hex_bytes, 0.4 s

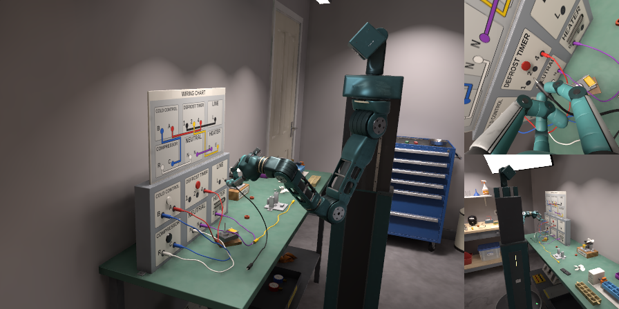R 2 385 1302, -65 58 49, 51 81 -28, 19, tips 0 29 106, 12 7 151, -9 5 149. Base. Camera 1504, 1 21 98, 100 -3 0

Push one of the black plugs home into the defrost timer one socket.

502870BE05345B76AEF81800800800800800800800800800800800800
